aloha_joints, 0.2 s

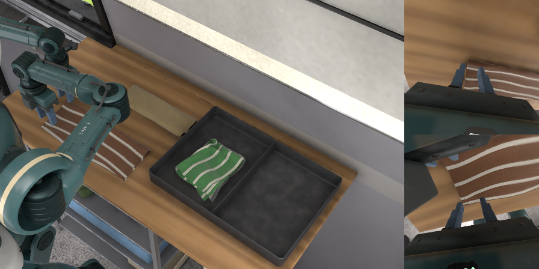R joints 85 -13 -97 84 84 -87 98, 334 145 49, 2 -5 -100, -1 -100 5, 39. L joints 90 44 -103 105 90 -77 -118, 432 172 44, -5 -4 -100, 1 -100 4, 29. Torso joints 375. Base. Camera -246 -869 1290, 50 38 -78, 60 -80 0
[1.569, 0.764, -1.790, 1.837, 1.577, -1.347, -2.067, 0.26, 1.476, -0.219, -1.687, 1.468, 1.473, -1.521, 1.702, 0.36, 0.375, 0.000, 0.000, 0.000]

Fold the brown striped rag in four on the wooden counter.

[1.537, 0.754, -1.800, 1.822, 1.549, -1.320, -2.068, 0.26, 1.441, -0.243, -1.715, 1.423, 1.444, -1.493, 1.688, 0.36, 0.375, 0.000, 0.000, 0.000]
